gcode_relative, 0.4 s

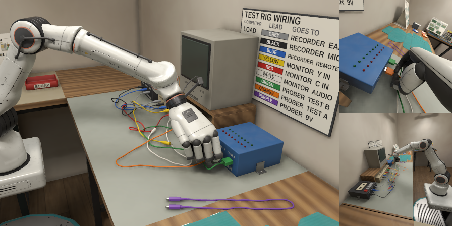R 656 -460 26, 25 -7 -97, 0 -100 7, 0, tips 24 56 154, 26 77 157, 9 63 93, -14 60 83, -30 58 75. Base. Camera 223 -1093 519, 39 83 -40, 90 -43 0

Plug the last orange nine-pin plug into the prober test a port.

G91 G1 X3.8 Y0.5 Z1.6 A0.0 B0.0 C0.0 S0.2
M100 (ring) -0.8 0.1 -1.2
